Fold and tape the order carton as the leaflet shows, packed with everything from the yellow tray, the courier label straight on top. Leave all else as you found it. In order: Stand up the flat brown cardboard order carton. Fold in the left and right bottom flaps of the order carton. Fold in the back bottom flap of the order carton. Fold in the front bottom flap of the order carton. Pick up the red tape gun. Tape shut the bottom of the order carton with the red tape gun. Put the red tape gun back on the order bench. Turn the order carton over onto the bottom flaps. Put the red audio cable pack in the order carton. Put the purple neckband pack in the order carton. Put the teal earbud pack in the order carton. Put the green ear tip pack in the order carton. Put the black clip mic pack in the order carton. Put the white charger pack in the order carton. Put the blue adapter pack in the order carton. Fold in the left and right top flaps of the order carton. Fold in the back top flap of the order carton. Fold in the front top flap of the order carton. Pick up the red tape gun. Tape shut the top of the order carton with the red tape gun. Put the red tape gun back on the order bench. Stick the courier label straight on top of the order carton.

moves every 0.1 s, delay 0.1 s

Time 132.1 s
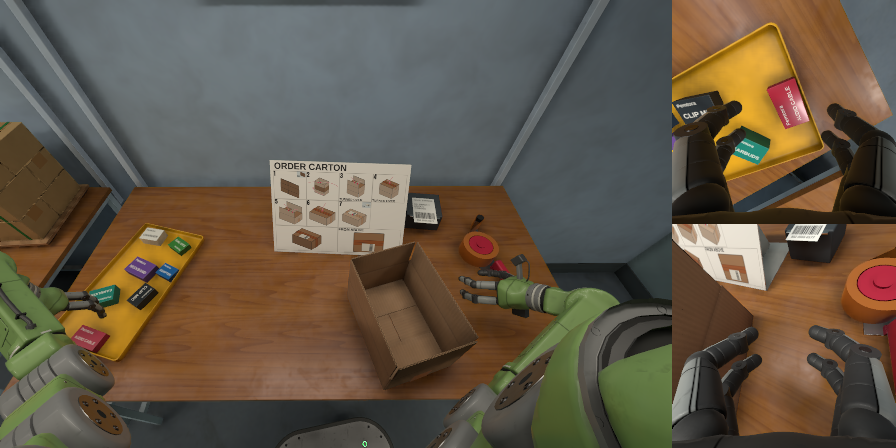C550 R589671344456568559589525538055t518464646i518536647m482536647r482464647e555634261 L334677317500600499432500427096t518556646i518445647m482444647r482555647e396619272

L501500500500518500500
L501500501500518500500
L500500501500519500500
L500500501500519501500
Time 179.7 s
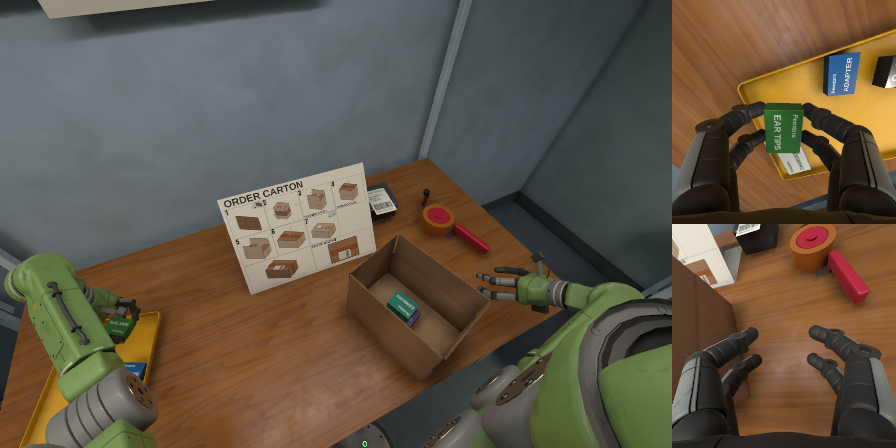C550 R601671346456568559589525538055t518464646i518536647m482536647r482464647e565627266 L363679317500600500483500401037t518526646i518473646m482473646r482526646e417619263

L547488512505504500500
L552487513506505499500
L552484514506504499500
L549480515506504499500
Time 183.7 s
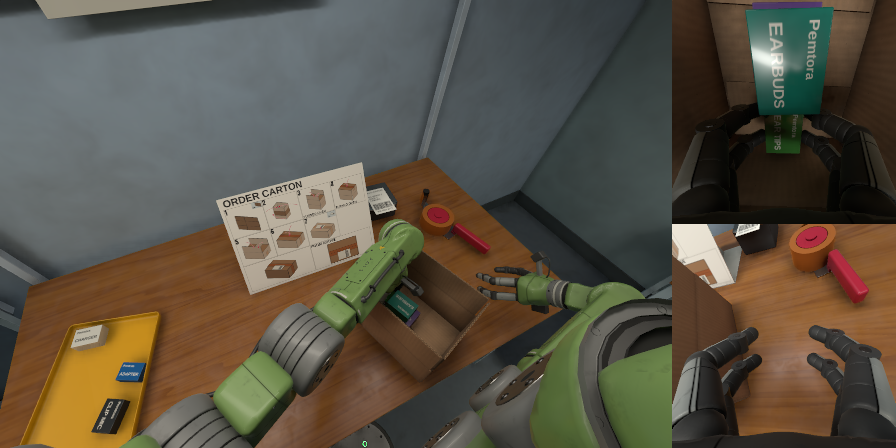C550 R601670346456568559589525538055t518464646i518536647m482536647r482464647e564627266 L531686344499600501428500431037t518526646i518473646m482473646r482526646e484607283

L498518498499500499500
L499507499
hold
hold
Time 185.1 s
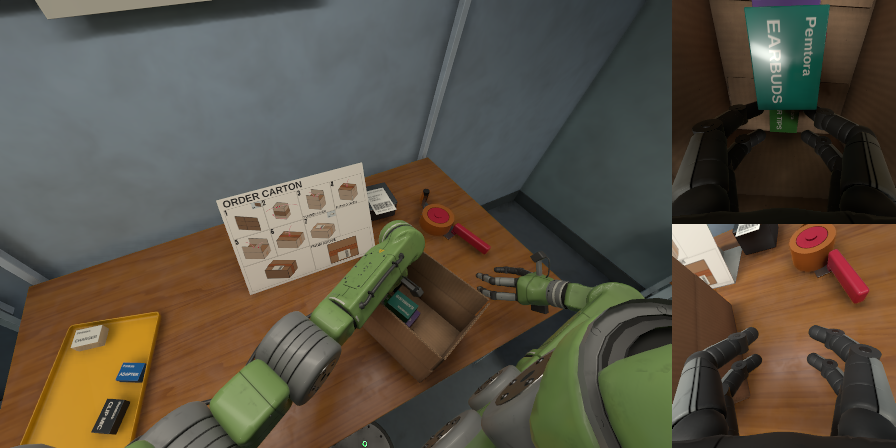C550 R601671346456568559589525538055t518464646i518536647m482536647r482464647e564628266 L530681344498600507428503431045t518530646i518469647m482469646r482530646e483610281

L501444494510502503500
L501444495510502501500
L499443496509502500500
L495444499508503499500
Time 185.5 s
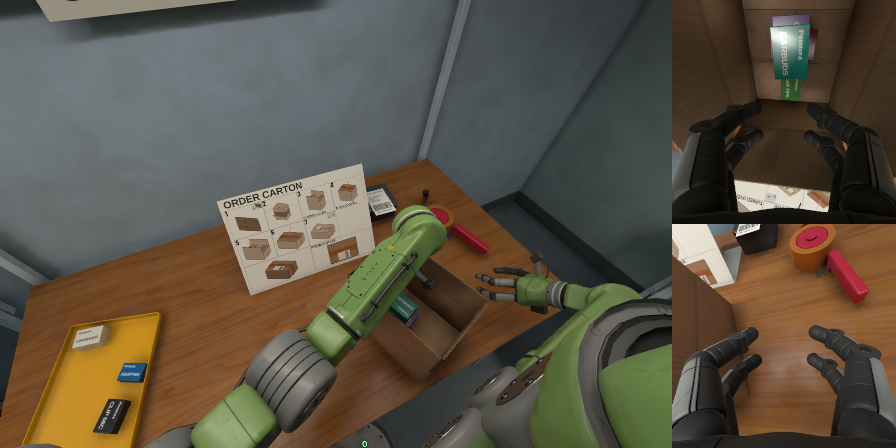C550 R601672346456568559589525538055t518464646i518536647m482536647r482464647e564629266 L531657343496597523425512435050t518533646i518467647m482467646r482533646e481608274

L483452501507504499500
L465465501506505500500
L451479502505505501500t500505500i500496500m500496500r500504500
L444491504504506501500
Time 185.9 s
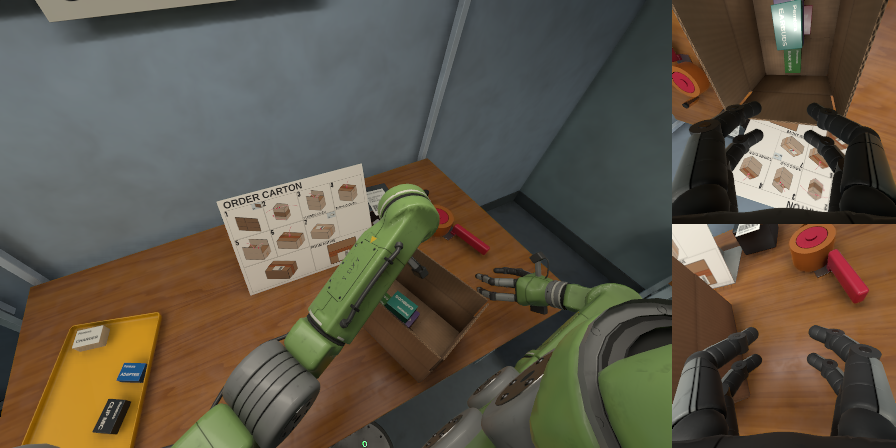C550 R600672346456568559589525538055t518464646i518536647m482536647r482464647e564629266 L521639344499594533421520441051t518533646i518467647m482467646r482533646e476606269

L443501504502506503500t500503500m500496500
L443508502501505504500r500502500
L446515499499504505500i500499500e478516489
Re500502500 L449521494497503506500e481516489
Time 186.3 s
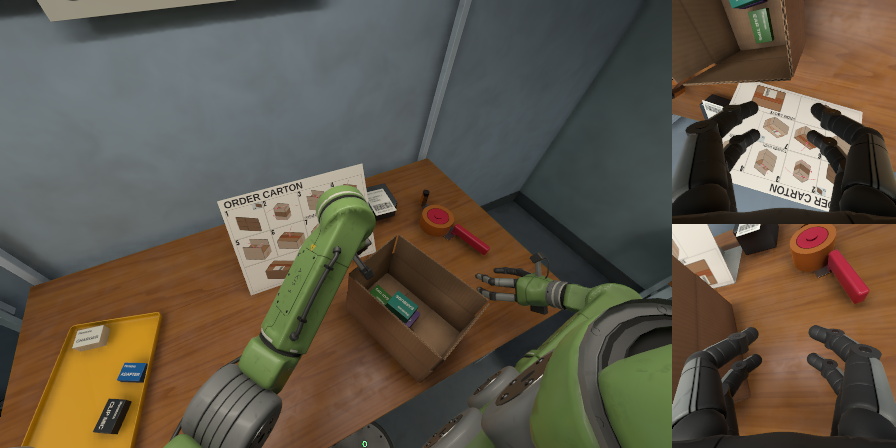C550 R601671346456568559589525538055t518464646i518536647m482536647r482464647e564629266 L497640346499593536416519449058t518537646i518463647m482463646r482537646e463612263

L450526491495502506500
L452528489494502506500
L452528488493502506500
L452526489492502505500
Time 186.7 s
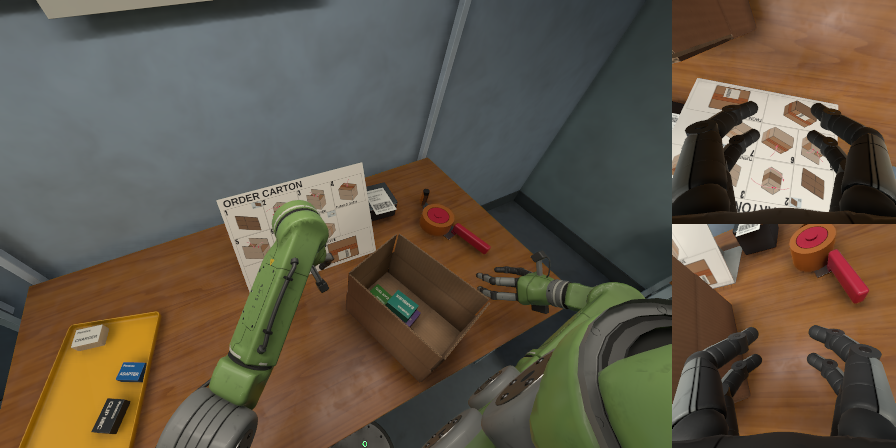C550 R601670346456568559589525538055t518464646i518536647m482536647r482464647e564628267 L473652342492596528413506452059t518537646i518463647m482462646r482537646e454618256

L450524489491501505500
L448521489491501504500
L448518489492502503500
L447516488492503502500
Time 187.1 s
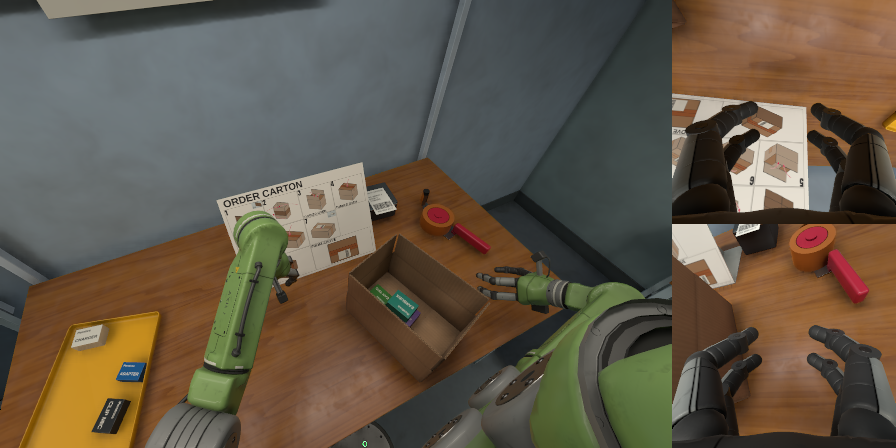C550 R601671346456568559589525538055t518464646i518536647m482536647r482464647e564628266 L454660338488598517412497453059t518537646i518463647m482462646r482537646e450620254

L447516486492504501500
L448517484491504500500
L449517482491505500500
L450516480492506499500
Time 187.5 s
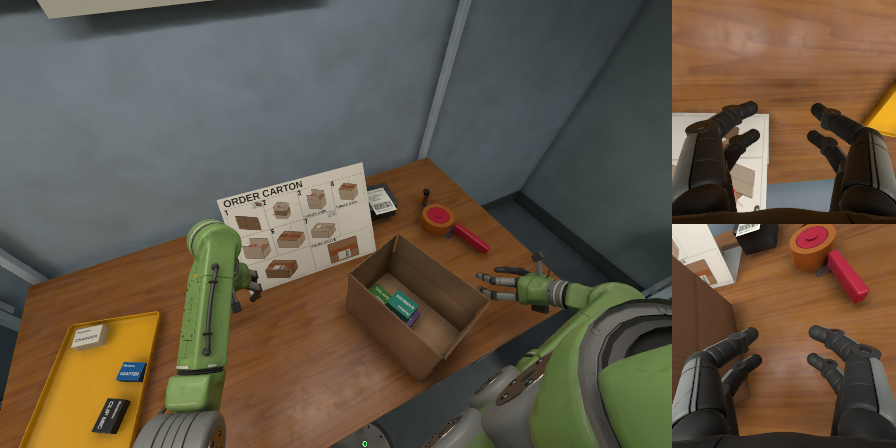C550 R601670346456568559589525538055t518464646i518536647m482536647r482464647e565628267 L432668331488599504409491460059t518537646i518463647m482462646r482537646e445621253

L450515477493507498500
L451513475494508498500
L452509472495508498500
L453507469496508497500
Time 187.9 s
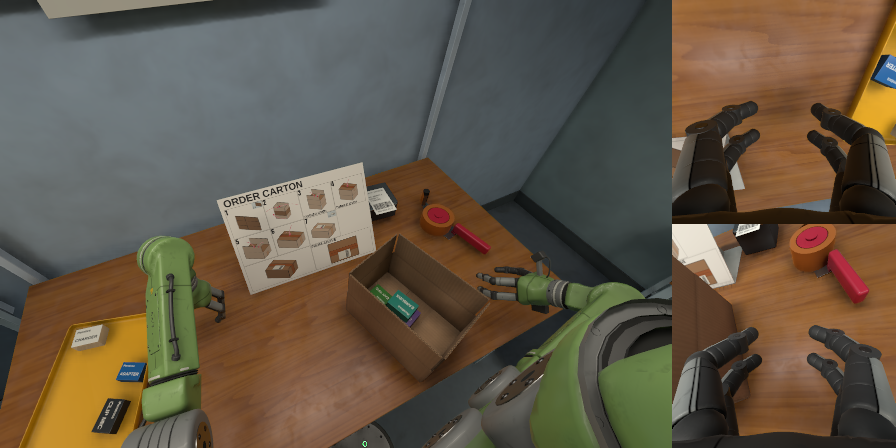C550 R601670346456568559589525538055t518464646i518536647m482536647r482464647e565628267 L410674321492600495405491471059t518537646i518463647m482462646r482537646e441623252

L455505465497508497500
L457503463498508498500
L459501461500509498500
L461500458501509498500
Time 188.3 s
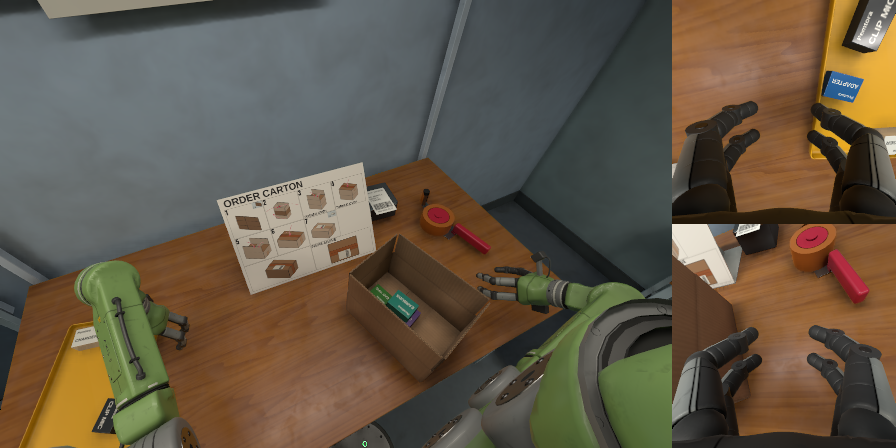C550 R601670346456568559589525538055t518464646i518536647m482536647r482464647e565628267 L389676304497600493401496485059t518537646i518463647m482462646r482537646e437625247

L464499455501509498500
L468497453502509499500
L472496452503508499500
L477496454503508500500
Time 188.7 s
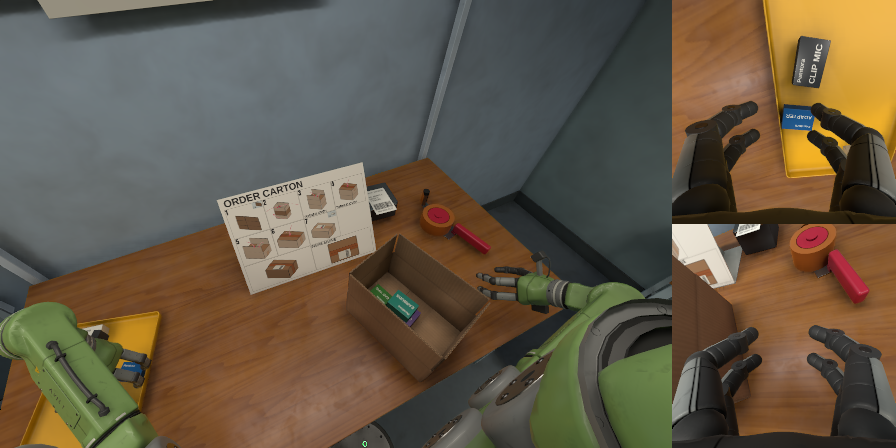C550 R601670346456568559589525538055t518464646i518536647m482536647r482464647e565628267 L377676287499600497400499497059t518537646i518463647m482462646r482537646e436627243

L482497459502507500500
L487497468501505500500
L493498479501503500500
L497499491
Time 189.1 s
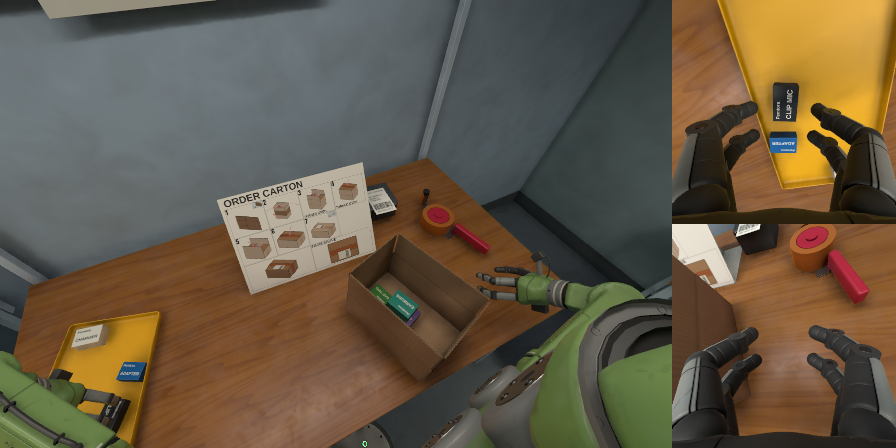C550 R601670346456568559589525538055t518464646i518536647m482536647r482464647e565628267 L369675272500600500400500506059t518537646i518463647m482462646r482537646e437628240

hold
hold
hold
L499520499
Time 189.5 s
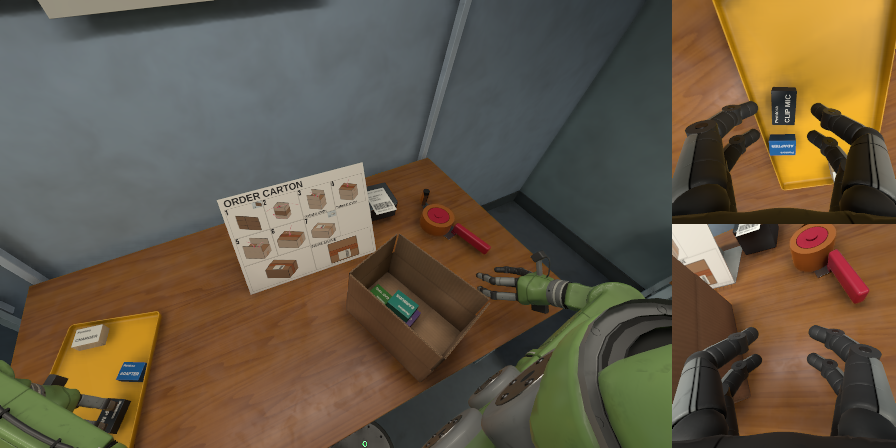C550 R601670346456568559589525538055t518464646i518536647m482536647r482464647e565628267 L369675270500600500400500506059t518537646i518463647m482462646r482537646e437628239

L498540499
L498542499
L499533499500499501500
L500519499
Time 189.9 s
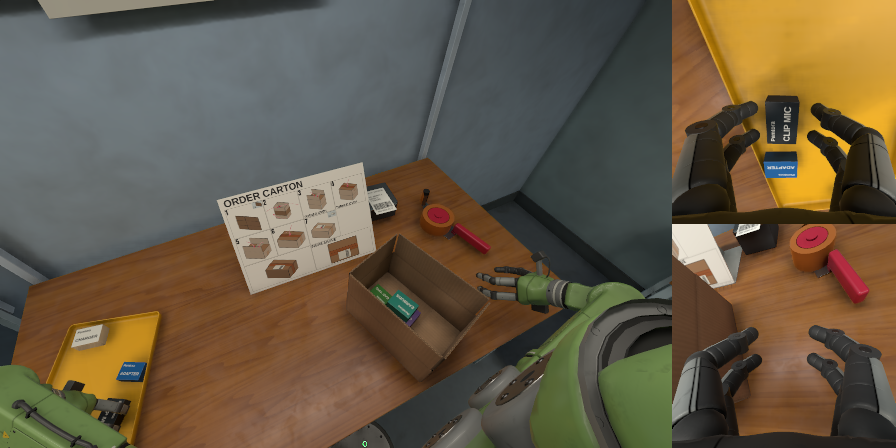C550 R601670346456568559589525538055t518464646i518536647m482536647r482464647e565628267 L369689270501600500400501506059t518537646i518463647m482462646r482537646e438633239

hold
hold
Lt500497500i500503500m500503500r500497500
Lt500492500i500508500m500508500r500492500
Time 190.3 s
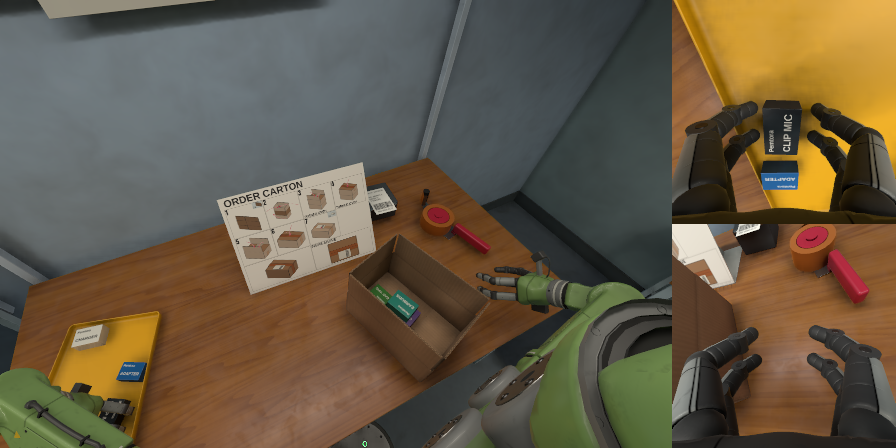C550 R601670346456568559589525538055t518464646i518536647m482536647r482464647e565628267 L369692270500600500400500506058t518537646i518463647m482462646r482537646e439634239

Lt500488500i500512500m500512500r500488500
Lt500488500i500512500m500512500r500488500
Lt500499500i500502500m500502500r500498500
Lt500497498i500507498m500506498r500495498
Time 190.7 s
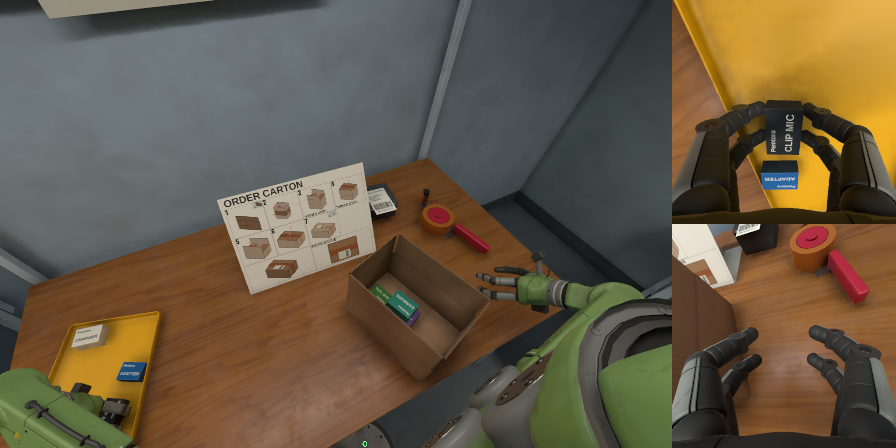C550 R601670346456568559589525538055t518464646i518536647m482536647r482464647e565628267 L369692270500600500400500506039t518527647i518472647m482472647r482527647e439634239

L500498499t500494498i500510497m500510497r500491497
L500490499m500509498
L500480499
L500468499
L500461499
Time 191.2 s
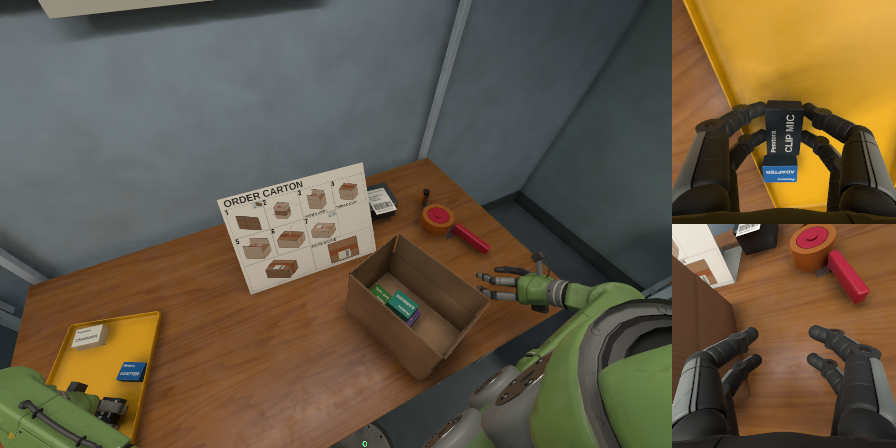C550 R601670346456568559589525538055t518464646i518536647m482536647r482464647e565628267 L369688270499600500400499506037t518527646i518473646m482473646r482527646e439633239

L500473499
hold
hold
hold
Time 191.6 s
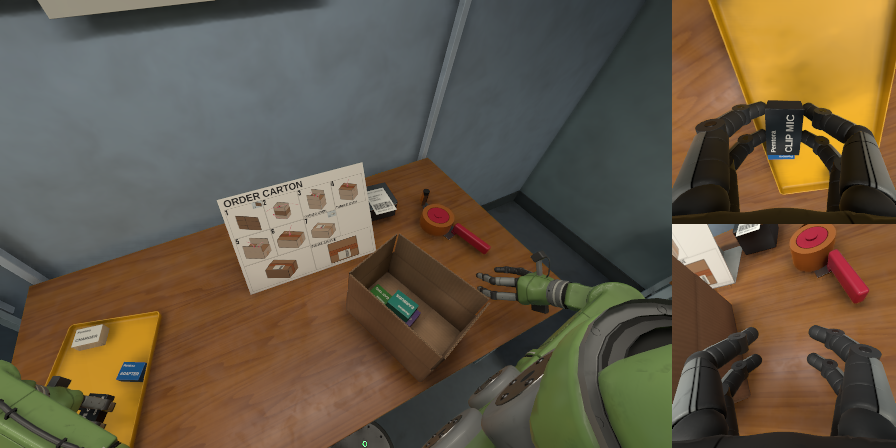C550 R601670346456568559589525538055t518464646i518536647m482536647r482464647e565628267 L369677270499600500400499506037t518527646i518473646m482473646r482527646e438629239

hold
L510497520499506499500
L521496541498512499500
L529498548498515500500
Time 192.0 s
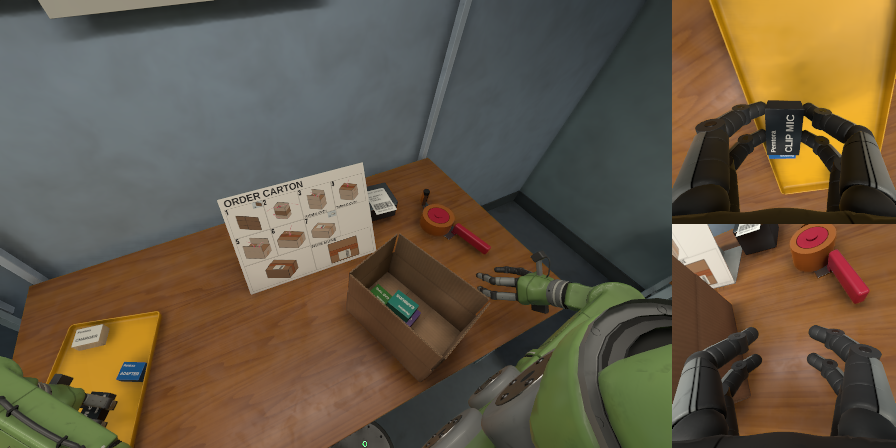C550 R601670346456568559589525538055t518464646i518536647m482536647r482464647e565628267 L370677274500600500400500509037t518527646i518473646m482473646r482527646e438629240

L533500546499515501500
L535500545499515501500
L535498545500515501500
L536495544501514501500
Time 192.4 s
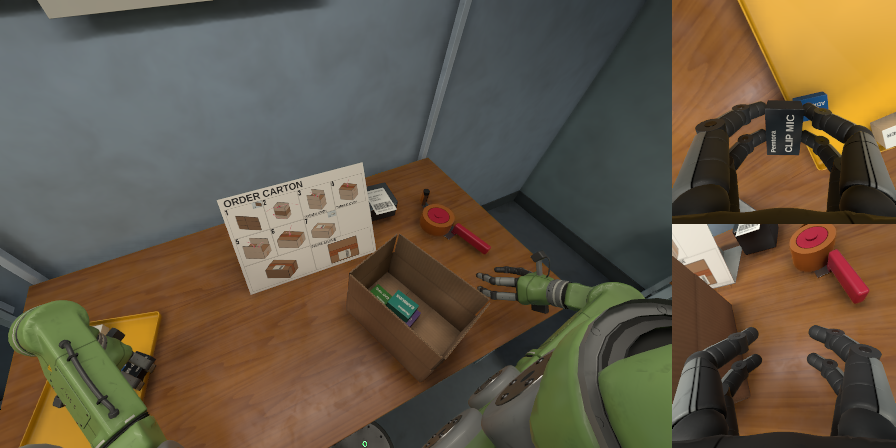C550 R601671346456568559589525538055t518464646i518536647m482536647r482464647e565628267 L384676294498600496405499531037t518527646i518473646m482473646r482527646e438628243

L538492541502514501500
L540491538503514501500
L542490537504514502500
L545489533504514502500
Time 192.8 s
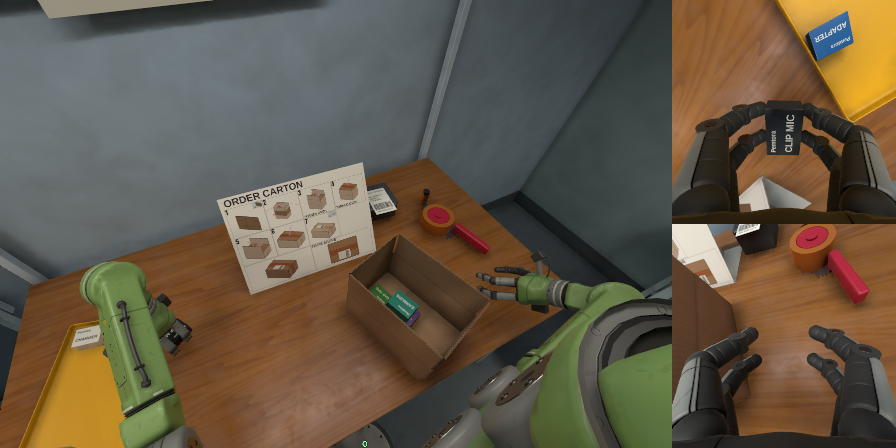C550 R601670346456568559589525538055t518464646i518536647m482536647r482464647e565628267 L400674312495600498413497550037t518527646i518473646m482473646r482527646e440627247

L547488528505515501500
L549487524506515500500
L550485520506516500500
L550482516506516500500
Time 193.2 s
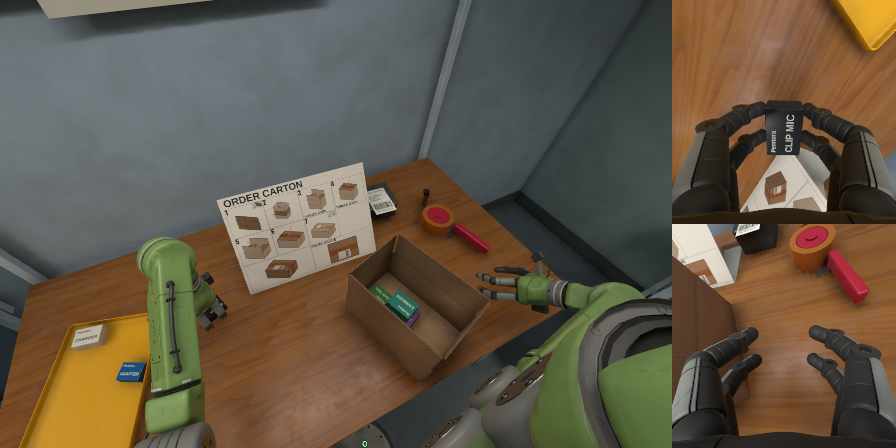C550 R601671346456568559589525538055t518464646i518536647m482536647r482464647e565628266 L420669325492600506426490567037t518527646i518473646m482473646r482527646e443626249

L550480512507517500500
L551479508508518500500
L550478505508518500500
L550478501508518499500
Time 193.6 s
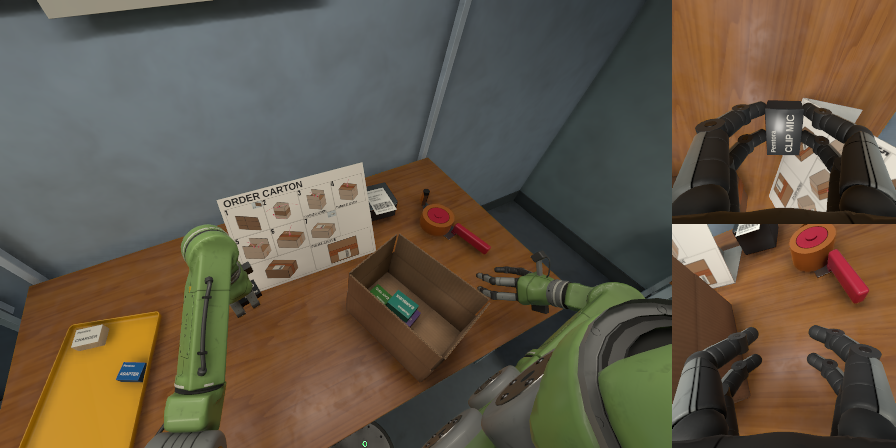C550 R601671346456568559589525538055t518464646i518536647m482536647r482464647e565628266 L442661331494598518446482582037t518526646i518473646m482473646r482527646e446625248

L549479499508518499500
L548478497508518499500
L547478495507518500500
L547478494507518500500
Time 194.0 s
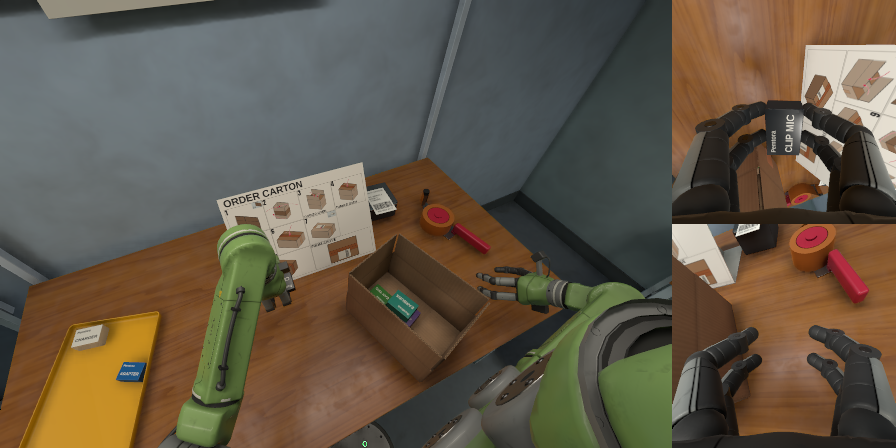C550 R601671346456568559589525538055t518464646i518536647m482536647r482464647e564628267 L464651332500595530469472591037t518526646i518473646m482473646r482527646e448625245

L547479494508518500500
L547480495507518501500
L548481495507519502500
L550483497506519503500
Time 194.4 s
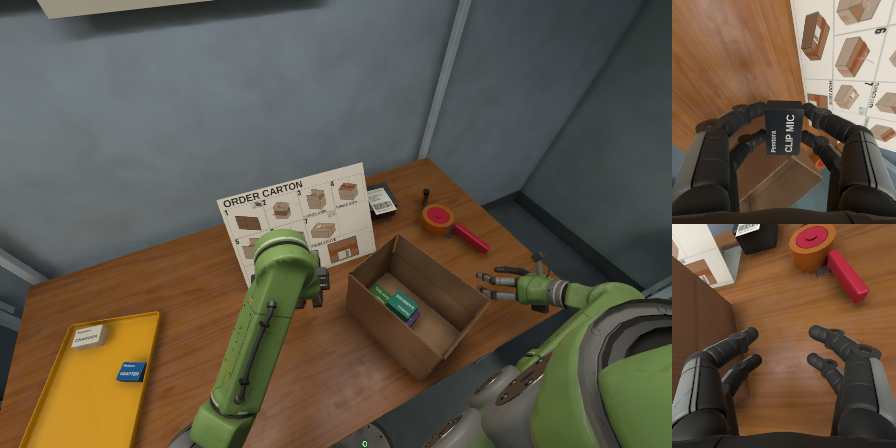C550 R601671346456568559589525538055t518464646i518536647m482536647r482464647e564628267 L485642330507592539495461592037t518526646i518473646m482473646r482527646e451624246

L551486498505518504500
L552490501503518506500
L553494503501518507500
L553498506498518507500
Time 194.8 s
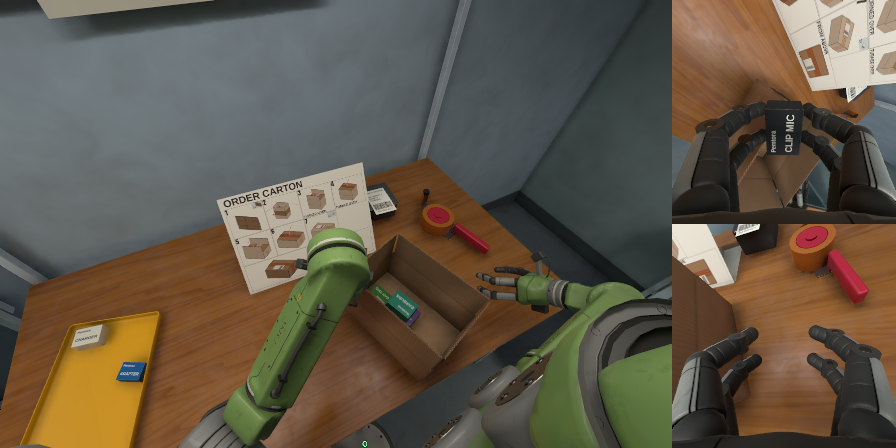C550 R601671346456568559589525538055t518464646i518536647m482536647r482464647e564628267 L508637330512590543523456587037t518526646i518473646m482473646r482527646e460622253

L553502507496517507500
L551508505494516507500
L548516501493515506500
L541526491491512504500
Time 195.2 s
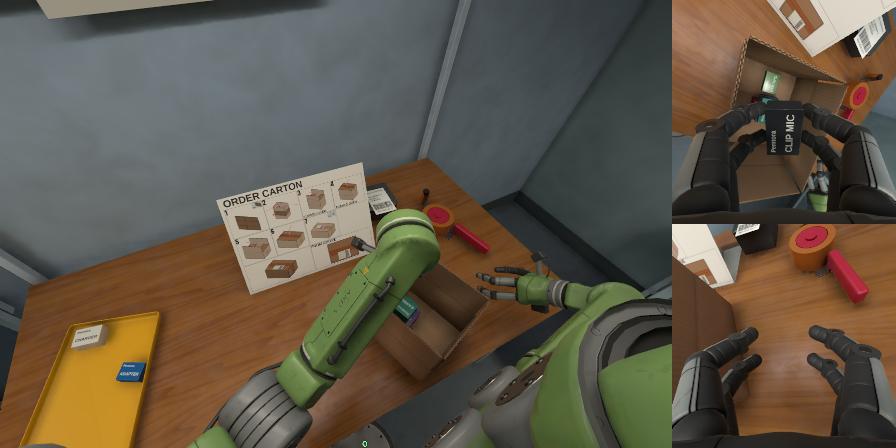C550 R601671346456568559589525538055t518464646i518536647m482536647r482464647e564628266 L531638332511593534549465580037t518526646i518473646m482473646r482527646e475615263

L534534481489509503500
L530537474487508502500
L528538472488507502500
L524543476490506502500
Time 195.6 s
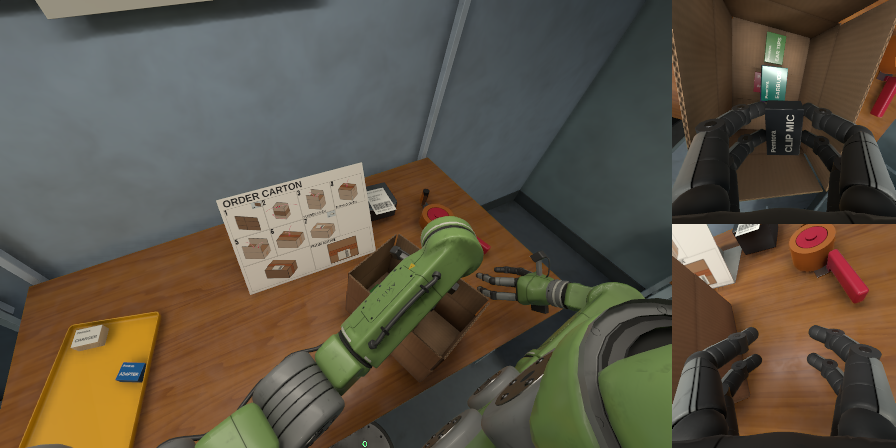C550 R601670346456568559589525538055t518464646i518536647m482536647r482464647e564628266 L549653324509599515564483575037t518526646i518473646m482473646r482527646e487611267

L518548482492506503500
L512553487493505503500
L506553492495503503500
L501543497497501503500
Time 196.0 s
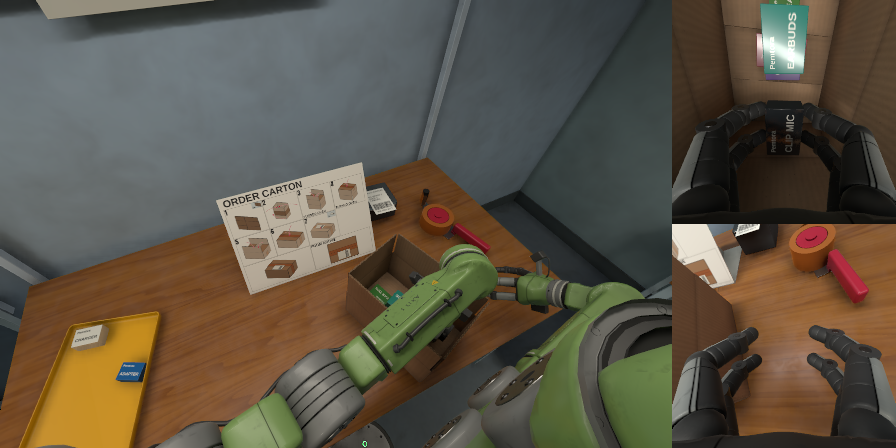C550 R601671346456568559589525538055t518464646i518536647m482536647r482464647e564628266 L556672317504600504571494571037t518526646i518473646m482473646r482527646e491613269

L498533499499501502500
L497527499
L497524499500500501500
L498514499
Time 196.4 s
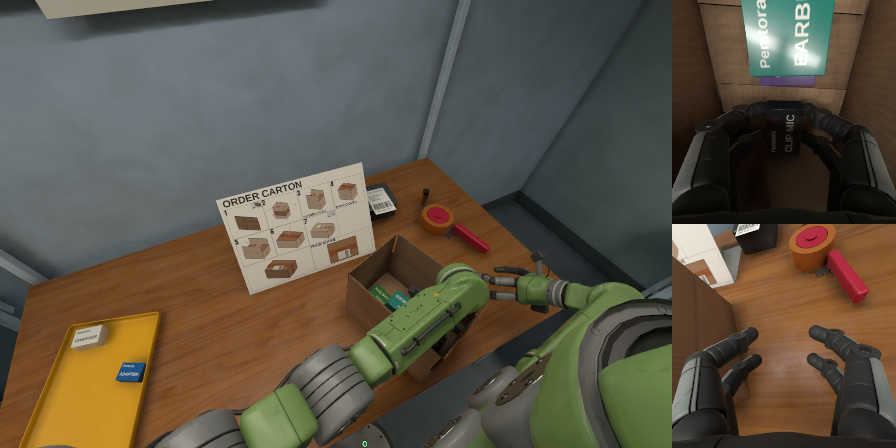C550 R600671346456568559589525538055t518464646i518536647m482536647r482464647e564628266 L557688316500600501572499569037t518526646i518473646m482473646r482527646e494614270

L499504500500500500500
hold
L499499499t500494498r500493499
hold
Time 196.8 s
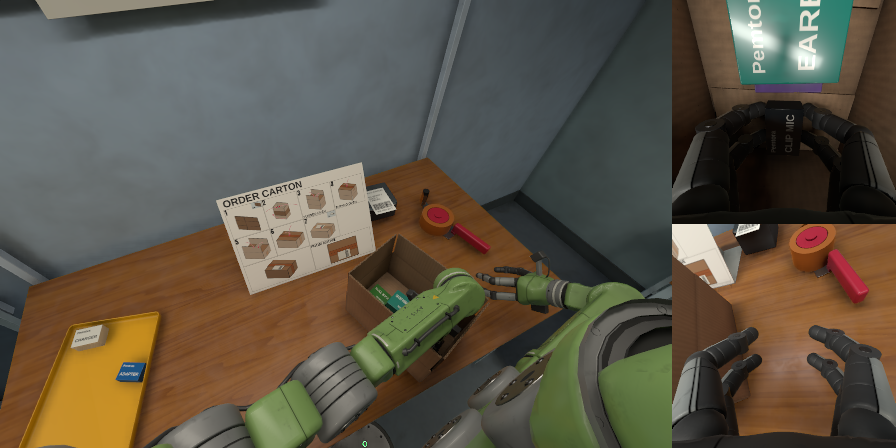C550 R601671346456568559589525538055t518464646i518536647m482536647r482464647e564628266 L557691316499600500572500569037t518526646i518473646m482473646r482526646e495614271

hold
hold
L499499498
hold
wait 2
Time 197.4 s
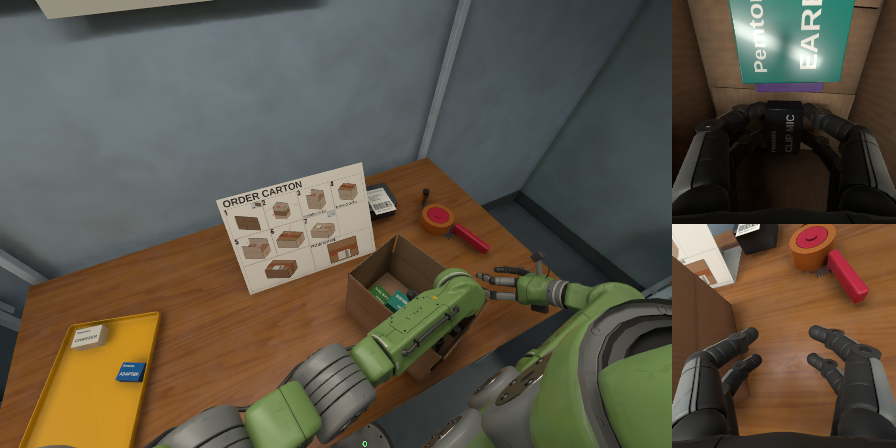C550 R601671346456568559589525538055t518464646i518536647m482536647r482464647e564628266 L557691316500600500572500569037t518526646i518473646m482473646r482527646e495615271

L499500499t500497499i500504499m500504499r500496499
Lt500499500i500501500m500500501r500499500
L499495499t500501500i500499500m500499500r500501500
L499486499500499499500t500502500i500498500m500499500r500502500
L501469501499496495500t500502500i500498500m500498500r500502500
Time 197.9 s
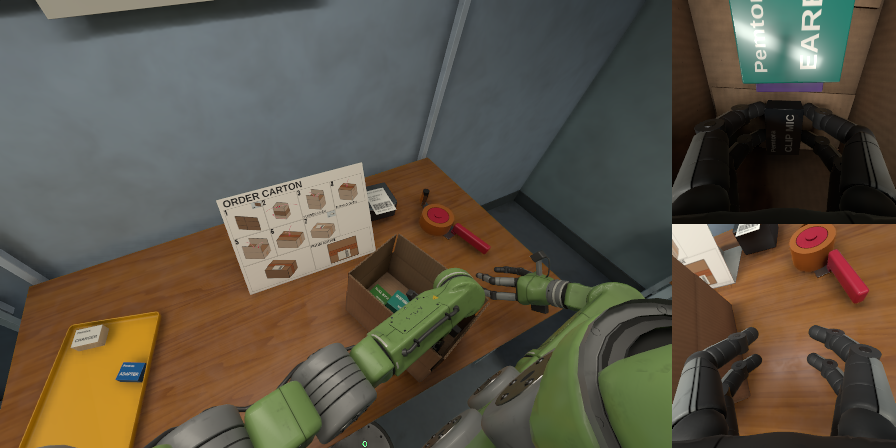C550 R600671346456568559589525538055t518464646i518536647m482536647r482464647e564628266 L557690316500600500572500569040t518528646i518472647m482472647r482528646e494615271

L502453503499492492500t500503500i500497500m500497500r500503500
L496446507500489491500t500503500i500496500m500496500r500504500
L489447511502488492500t500503500
L484449514504488495500
